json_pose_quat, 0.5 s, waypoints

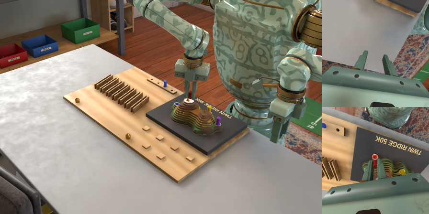R 389 -12 82, 0 1 -100, -59 81 0, 12. L 397 355 144, 0 0 -100, -98 -18 0, 44. Base. Camera 1154 757 755, -53 -64 -56, -78 62 3
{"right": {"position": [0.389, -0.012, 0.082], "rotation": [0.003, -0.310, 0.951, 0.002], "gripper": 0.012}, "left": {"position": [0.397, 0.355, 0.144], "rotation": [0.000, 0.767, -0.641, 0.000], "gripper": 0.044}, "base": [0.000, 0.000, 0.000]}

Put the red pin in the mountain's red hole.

{"right": {"position": [0.388, -0.014, 0.060], "rotation": [0.018, -0.309, 0.950, -0.038], "gripper": 0.000}}
